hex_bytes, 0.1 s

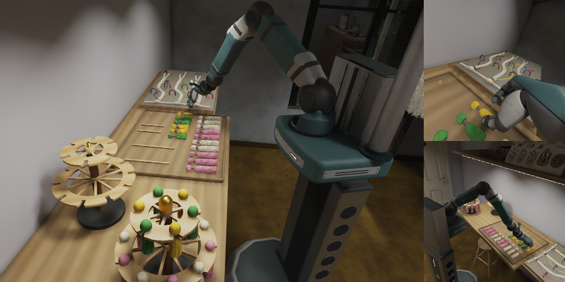R -82 584 1308, -41 91 -7, -18 0 98, 19, tips 15 23 124, 15 71 125, 6 43 74. Base. Camera 658, 3 51 86, 100 -6 0

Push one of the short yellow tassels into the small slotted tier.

7DD8167FB7FA80B81ACE6800800800800800800800800800800800800
